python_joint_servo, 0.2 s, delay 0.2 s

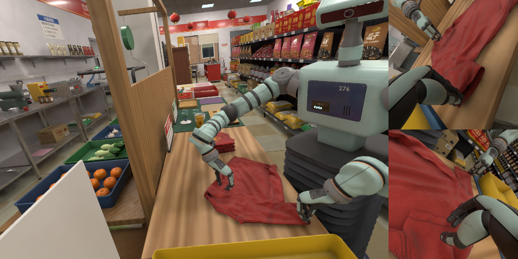R joints 62 34 -46 68 123 -101 -45, 521 -109 863, 3 -6 -100, -38 92 -7, 19, tips 13 24 104, 17 56 105, 4 55 105. L joints 28 52 -38 126 69 -76 32, 391 137 851, 0 1 -100, -64 77 1, 0, tips 10 -38 105, 18 -38 104, 2 -40 107. Torso joints 255. Base. Camera 840 373 1333, -39 -84 -37, -89 45 -10
right.servo_j([1.074, 0.587, -0.811, 1.191, 2.150, -1.759, -0.788])
right.gripper.move(0.019)
right.move_thumb(0.013, 0.024, 0.104)
right.move_index(0.017, 0.056, 0.105)
right.move_middle(0.004, 0.055, 0.105)
left.servo_j([0.483, 0.901, -0.668, 2.206, 1.196, -1.326, 0.563])
left.gripper.move(0.000)
left.move_thumb(0.010, -0.038, 0.105)
left.move_index(0.018, -0.038, 0.104)
left.move_middle(0.002, -0.040, 0.107)
torso.move(0.255)
base.move(0.000, 0.000, 0.000)

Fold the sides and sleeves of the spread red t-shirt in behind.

right.servo_j([1.085, 0.579, -0.823, 1.189, 2.158, -1.780, -0.787])
right.gripper.move(0.020)
right.move_thumb(0.013, 0.023, 0.104)
right.move_middle(0.004, 0.056, 0.105)
left.servo_j([0.482, 0.901, -0.668, 2.205, 1.194, -1.324, 0.560])
left.move_thumb(0.015, -0.061, 0.095)
left.move_index(0.016, -0.026, 0.099)
left.move_middle(0.005, -0.031, 0.102)
